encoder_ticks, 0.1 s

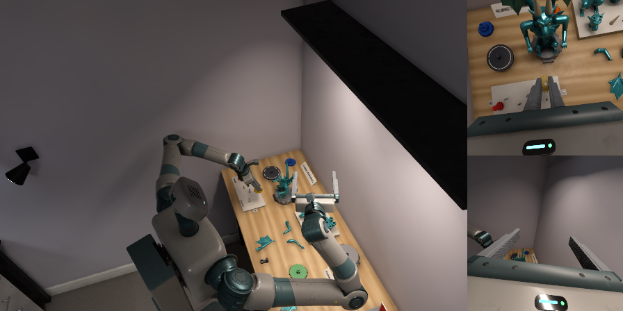R joints 61 28 -5 141 -115 89 25, 541 -119 594, 69 71 -10, 72 -69 7, 128. L joints 71 65 -86 124 -119 66 42, 566 309 121, 37 -14 -92, -37 -93 0, 17. Torso joints 774. Base. Camera -131 -753 1611, 34 63 -69, 81 -57 -12
2747,2362,1987,3648,743,3058,2334,128,2860,2791,1072,3456,695,2796,2520,17,774,0,0,2048

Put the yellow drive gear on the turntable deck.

2744,2362,1987,3650,741,3058,2333,128,2848,2853,1082,3400,709,2766,2515,0,775,0,0,2048
